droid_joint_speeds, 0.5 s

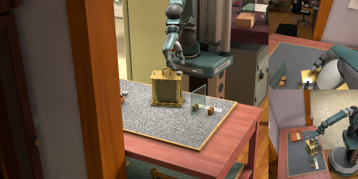R joints -25 11 94 35 45, 585 283 192, -1 47 -88, 98 -17 -10, 20, tips 14 23 124, 15 72 125, 6 43 74. Torso joints 479. Base. Camera 2008 1218 897, -69 -58 -43, -62 78 -5

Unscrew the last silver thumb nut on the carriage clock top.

[0.00, 0.01, 0.03, -0.04, 0.00, 0.79, 0.000, 0.000, 0.000, 0.000, 0.000, 0.000, 0.000, 0.000, 0.000, 0.000, 0.000, 0.000, 0.000]
